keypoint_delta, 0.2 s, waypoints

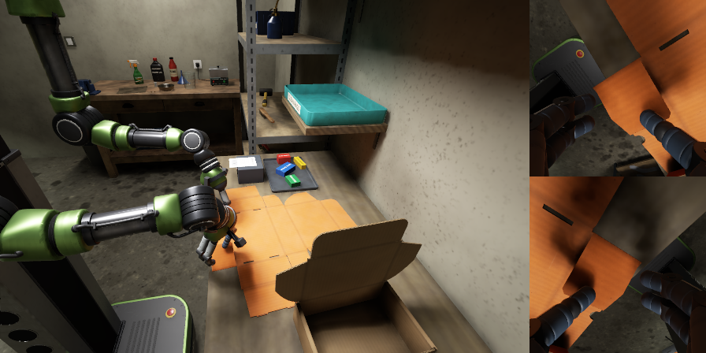R -124 545 453, -16 98 9, -58 -2 -82, 43, tips 0 -30 145, 12 30 147, -12 30 147. L -168 544 627, -10 98 -15, 91 3 -42, 43, tips 0 30 146, 12 -30 147, -12 -30 147. Base. Camera 599, 1 55 84, 100 -1 0

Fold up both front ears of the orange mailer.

R508462475511504489492497493t500500500i500500500m500500500 L495463526504505516489497503t500500500i500500500m500500500
